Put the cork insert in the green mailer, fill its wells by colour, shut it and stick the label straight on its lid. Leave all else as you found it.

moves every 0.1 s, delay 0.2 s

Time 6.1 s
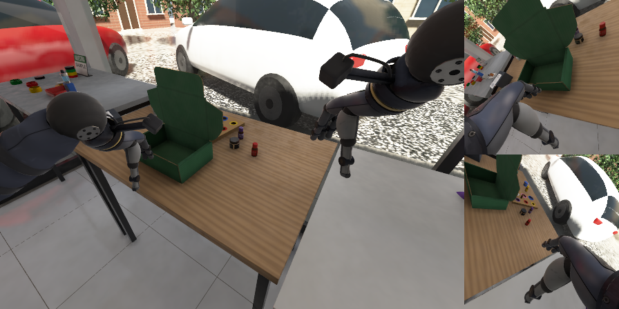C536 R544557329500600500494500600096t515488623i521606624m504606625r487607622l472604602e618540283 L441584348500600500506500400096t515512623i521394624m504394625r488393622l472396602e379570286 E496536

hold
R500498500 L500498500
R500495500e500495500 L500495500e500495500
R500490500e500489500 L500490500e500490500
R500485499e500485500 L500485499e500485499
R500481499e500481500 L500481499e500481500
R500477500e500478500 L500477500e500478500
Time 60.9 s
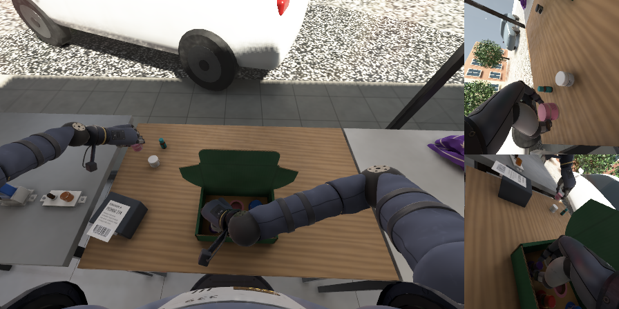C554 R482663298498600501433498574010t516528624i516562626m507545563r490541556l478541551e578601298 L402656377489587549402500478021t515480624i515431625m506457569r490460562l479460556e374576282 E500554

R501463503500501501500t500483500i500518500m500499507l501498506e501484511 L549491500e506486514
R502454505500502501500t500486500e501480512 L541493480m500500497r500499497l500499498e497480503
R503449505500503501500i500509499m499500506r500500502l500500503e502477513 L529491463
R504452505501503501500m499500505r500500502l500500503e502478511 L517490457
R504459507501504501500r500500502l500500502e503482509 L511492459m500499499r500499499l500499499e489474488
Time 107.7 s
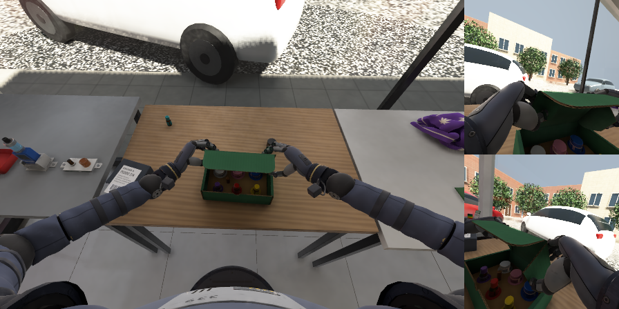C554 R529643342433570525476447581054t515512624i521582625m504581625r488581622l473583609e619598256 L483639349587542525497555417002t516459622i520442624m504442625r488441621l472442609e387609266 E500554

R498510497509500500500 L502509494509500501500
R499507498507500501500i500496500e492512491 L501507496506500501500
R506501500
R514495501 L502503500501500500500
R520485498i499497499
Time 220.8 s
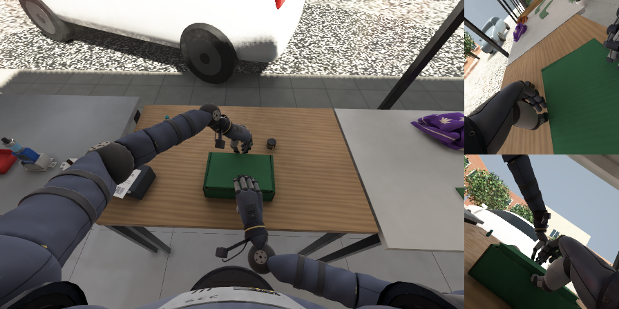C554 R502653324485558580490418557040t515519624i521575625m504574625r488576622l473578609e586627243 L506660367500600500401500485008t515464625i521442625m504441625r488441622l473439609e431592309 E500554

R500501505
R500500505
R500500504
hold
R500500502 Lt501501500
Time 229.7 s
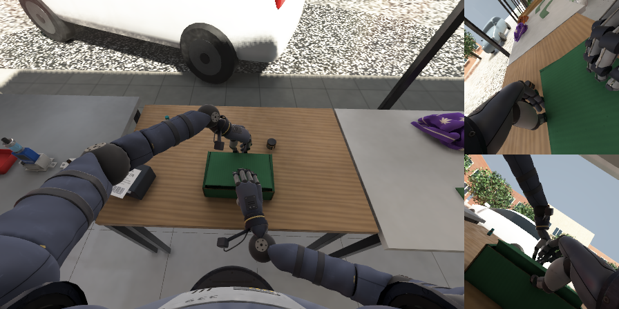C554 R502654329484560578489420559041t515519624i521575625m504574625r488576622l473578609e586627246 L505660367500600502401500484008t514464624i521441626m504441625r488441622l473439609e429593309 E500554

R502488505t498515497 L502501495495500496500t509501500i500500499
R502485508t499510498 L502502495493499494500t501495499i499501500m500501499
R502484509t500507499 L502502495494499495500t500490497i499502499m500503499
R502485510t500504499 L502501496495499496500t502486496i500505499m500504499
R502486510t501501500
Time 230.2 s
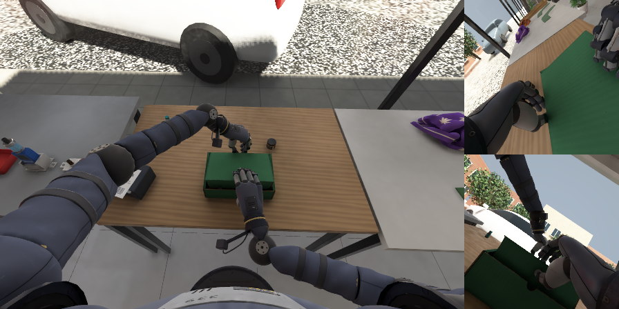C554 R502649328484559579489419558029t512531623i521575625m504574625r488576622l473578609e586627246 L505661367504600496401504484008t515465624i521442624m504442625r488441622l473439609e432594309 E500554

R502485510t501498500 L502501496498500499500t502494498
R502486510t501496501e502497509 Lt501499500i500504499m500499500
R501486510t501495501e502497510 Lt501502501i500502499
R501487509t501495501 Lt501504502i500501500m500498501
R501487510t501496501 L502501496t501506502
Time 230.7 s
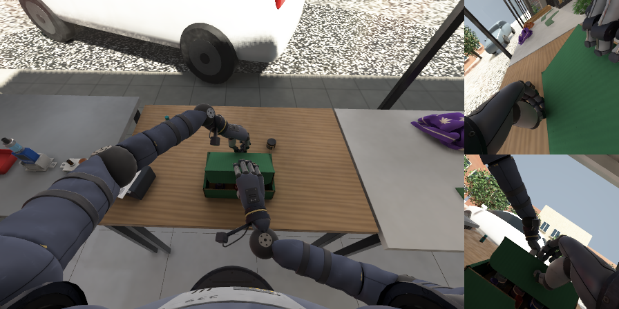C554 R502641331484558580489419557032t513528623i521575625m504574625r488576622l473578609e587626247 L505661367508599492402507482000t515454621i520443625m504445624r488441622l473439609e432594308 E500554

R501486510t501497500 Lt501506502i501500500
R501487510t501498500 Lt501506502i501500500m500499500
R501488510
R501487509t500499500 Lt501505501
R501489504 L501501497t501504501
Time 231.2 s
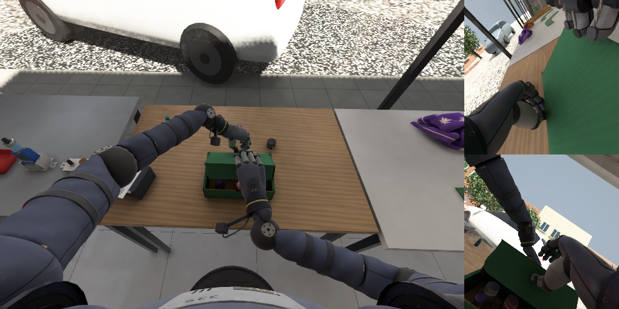C554 R503634334484558580489419557039t515520624i521575625m504574625r488576622l473578609e588625250 L506661367508599492402507482000t514458622i520443625m504443625r488441622l473439609e432595308 E500554

R501491498 L501501499i501499501
R501491495 L501501500
R500490494 L501500500
R500490490 L500500501i500499500
R499492485t499500501e502500496
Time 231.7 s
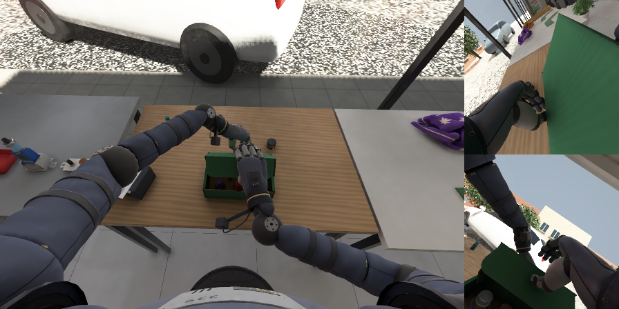C554 R503627335484558580489419557041t516519624i521575625m504574625r488576622l473578609e588625251 L506661367508599491402507482004t514462623i521444625m504443625r488441622l473439609e433594308 E500554

R499493482 Li500499500
R499494483
R500497489t500501499 Lt500501500m500499500
hold
hold
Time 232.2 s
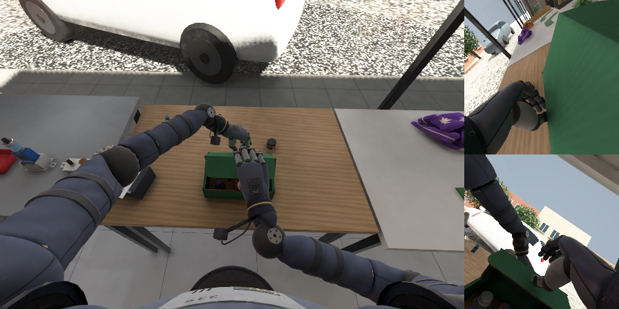C554 R502623327485558580489418557041t515519625i521575625m504574625r488576622l473578609e589625248 L506661367508599491402507483005t515463624i521443625m504443625r488441622l473439609e434594308 E500554

Lt501499500
R500500499t500497500i500502500m500503500r500502500l500502500 Lt501497500i500501500m500501500
R501500492497500499500 L500500500
R502501485493499499500t500495500i500504500m500505500r500504500l500504500
R503506477488500498500t500494500i500506500m500505500r500505500l500505500
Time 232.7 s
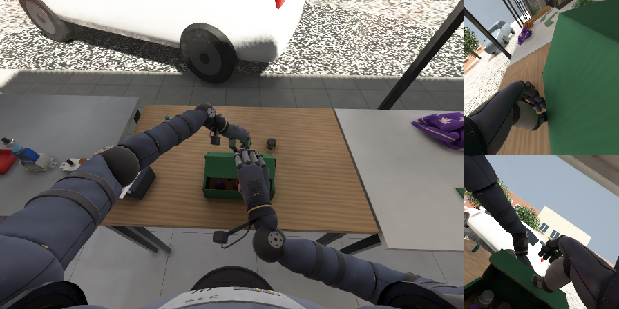C554 R503623326485558580489419557042t515518624i521576625m504576625r488576622l473578609e589625247 L506661367508599491402507483004t515462624i521443625m504442625r488441622l473439609e434594308 E500554

R503512472485502497500e498502486 Lt500504500i500498500m500499500
R500520471485505497500e491506483
R499528474486507498500m500501500l500501500e485509481
R498533482488507498500e486508483 Lt500502501
R498534492491506498500e489505489
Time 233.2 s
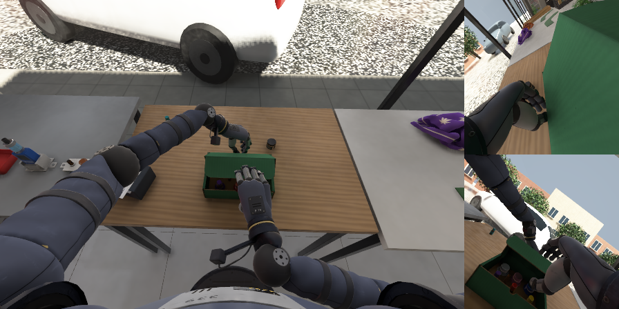C554 R504630312490576564490435575054t515512624i521582625m504581625r488582622l473584609e588626241 L506661367508599491402507482007t515464624i521442625m504442625r488441622l473439609e434594308 E500554

R499535501494504499500e494502496
R500535507496502500500
R500529513497502500500
R500522517497502500500
R500517519497501500500
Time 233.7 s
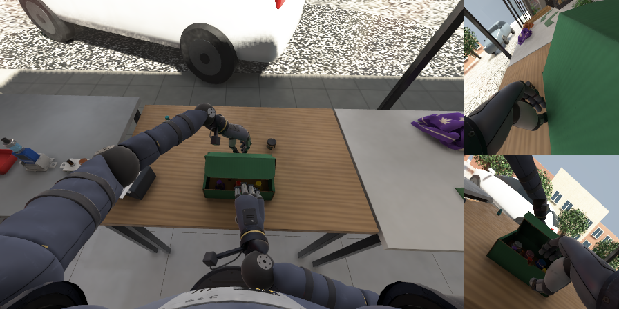C554 R503650310497584554495446584055t515512624i521582625m504582625r488582622l472584609e583629236 L506661367508599491402507482008t515465625i521442625m504442625r488441622l473439609e434594308 E500554

R501514520497501500500
R501514516
R500515511499501500500e497501508
R500515505
R500513502
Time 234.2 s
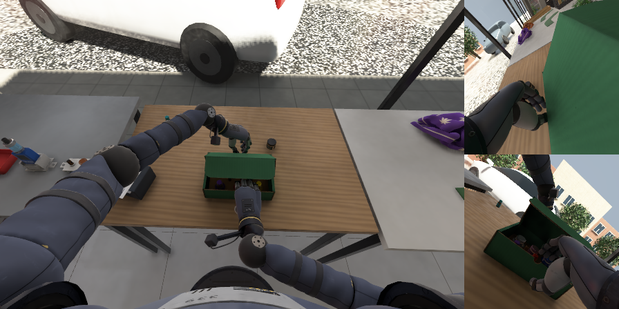C554 R504659320498587550497450586055t515512624i521582625m504582625r488582622l472584609e580630240 L506661367508599491402507483008t515465625i521442625m504442625r488441622l473439609e434594308 E500554

R500508500
hold
hold
hold
R499506501
R499512501
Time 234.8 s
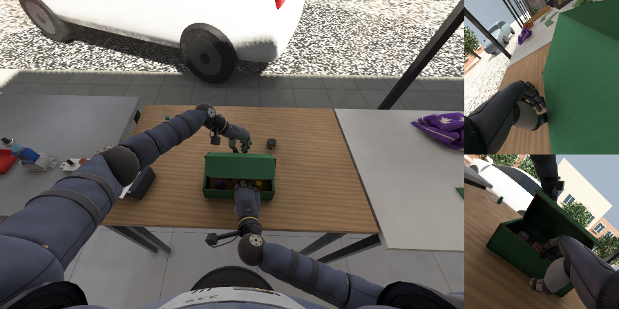C554 R504664321498587550498450587055t515512624i521582625m504582625r488582622l472584609e579630241 L506661367508599491402507483008t515465625i521442625m504442625r488441622l473439609e434594308 E500554

R499513501
R499510502
R498506503 Lt500499499
R499502505
R499500505
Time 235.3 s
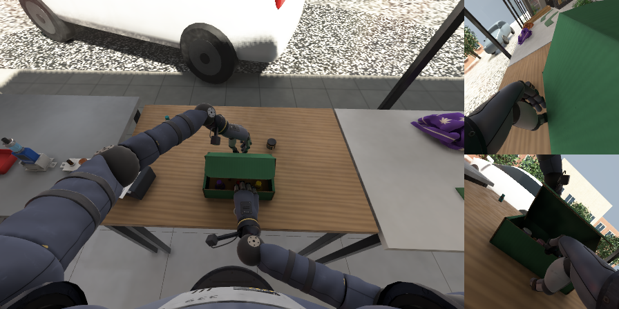C554 R503669321498587550498450587055t515512624i521582625m504582625r488582622l472584609e578631241 L506661367508599491402507483008t515465625i521442625m504442625r488441622l473439609e434594308 E500554

R499500505
R499501505 Lt500501500
R500501505
Lt500501501
hold
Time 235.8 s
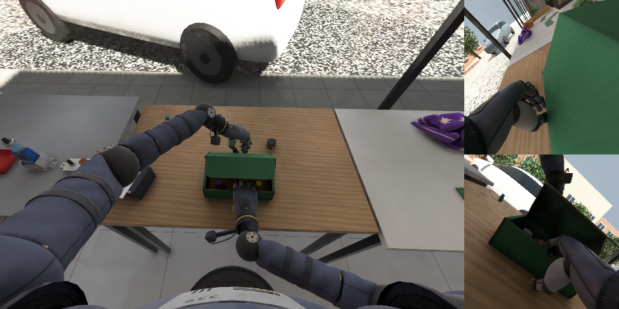C554 R503669324498587550498450587055t515512624i521582625m504582625r488582622l472584609e577631243 L506661367508599491402507483007t515464624i521442625m504442625r488441622l473439609e434594308 E500554

hold
Ri500501501
hold
Rm500501501 Lt501500500
Rm500501500
Ri499501500
hold
R500502502i499502500
R500502504
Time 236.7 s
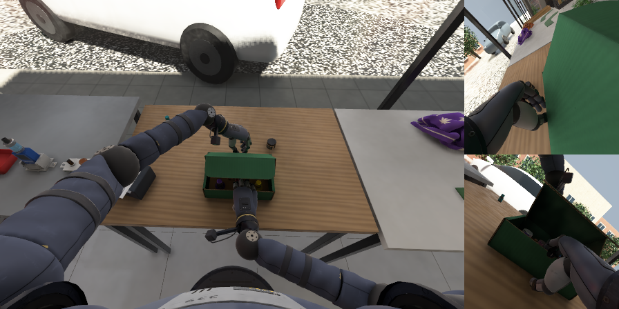C554 R503669325498586550498450586055t515512624i521581626m504582625r488582622l472584609e577631243 L506661367508599491402507483008t515465624i521442625m504442625r488441622l473439609e434594309 E500554

Ri500502500
hold
Rm500501501
Ri500503500 Lt502501500
hold
Ri500504500m500502501
Li500501501
Rm500503501
hold
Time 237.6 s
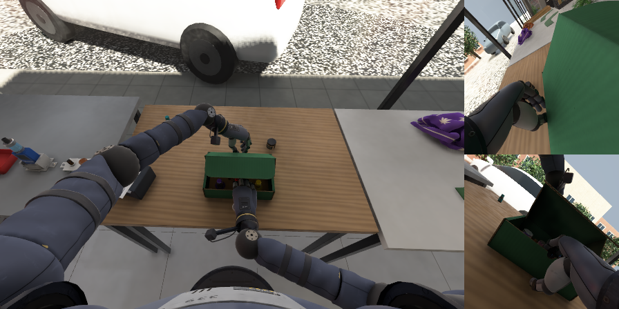C554 R502669325498586550498450586054t515512624i521581625m504580625r488582622l472584609e577631244 L506661367508599491402507483008t514465624i521441625m504442625r488441622l473439609e434594309 E500554

R500500502
R500498503i500504499m500504500 Lt503500501
R500498504
R500498504i500503500 Li500500499
Rm500505501
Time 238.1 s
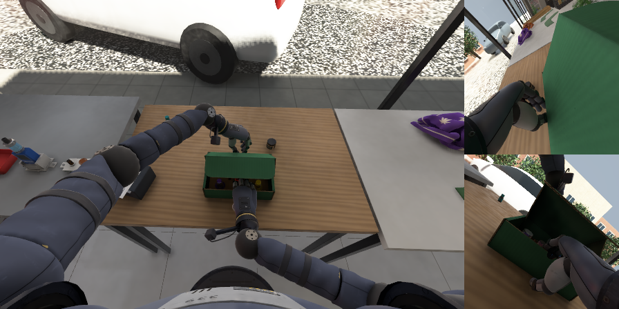C554 R502669325498587550498450587054t515512624i521582625m504581625r488582622l472584609e576631244 L506661367508599491402507483008t515465624i521442626m504442625r488441622l473439609e434594309 E500554

hold
R500499503
Rm500505501
Rm500506501
Lt503501500
Rm501506501
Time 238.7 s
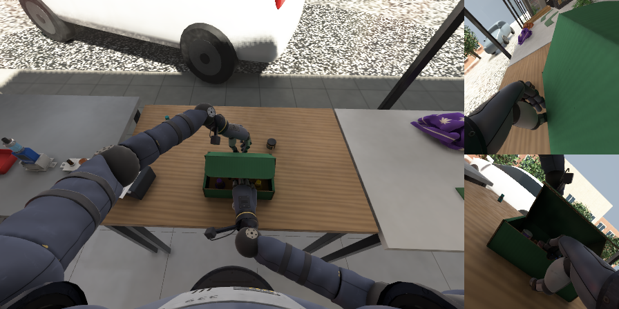C554 R502669326498587550498450587055t515512624i521582625m504581625r488582622l472584609e576631244 L506661367508599491402507483008t515464625i521442625m504442625r488441622l473439609e434594309 E500554

Lt503501499
R500499501
R501499498e503499502
R501499494
R501498491
R501497489i500499501m500499500
R501490491i500497500m500496499
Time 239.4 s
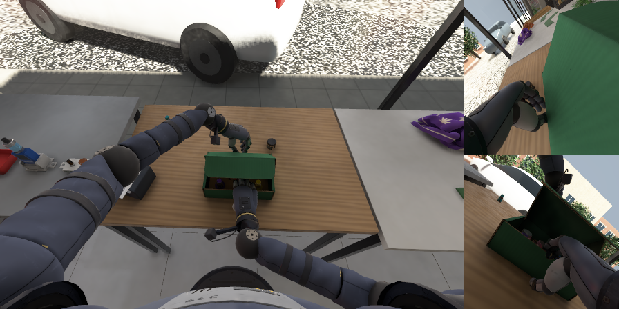C554 R503668324498587550498450587058t515512624i521584625m504586626r488582622l472584609e577631244 L506661367508599491402507483008t515465624i521442625m504442625r488441622l473439609e434594308 E500554

R501483494 Lt501500501
R501478496
R501477493
R502478484502499500500e508497494
R503479475504498500500e512496489 Lt500499500
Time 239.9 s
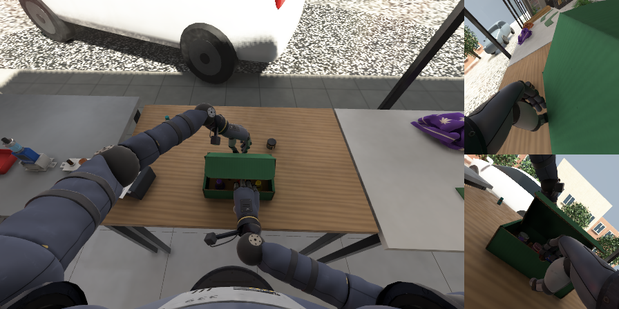C554 R503661320498587550498450587056t515512624i521582625m505583625r488582622l472584609e579630241 L506661367508599491402507483008t516465624i521442625m504442625r488441622l473439609e434594308 E500554

R506476473504497500500
R508473477504497500500
R509475485504498500500
R507481492503499500500 Lt500499500
R504489497
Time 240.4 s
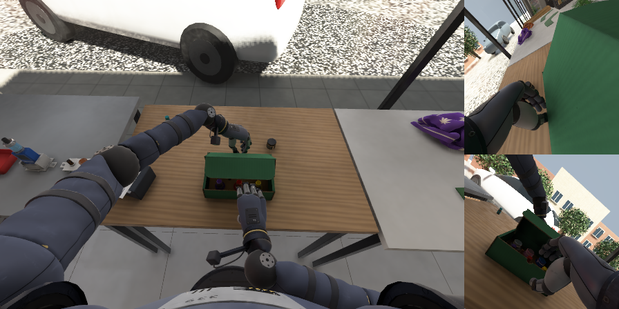C554 R505649310496584554495446584056t515512624i521582625m505583625r488582622l472584609e585628235 L506661367508599491402507483008t516465625i521442625m504442625r488441622l473439609e434594308 E500554

hold
Lt499500499
hold
L500499501t499505500i500496500m500496500r500497500l500496500
L500494506t500513500i500487500m500488500r500492499l500491500
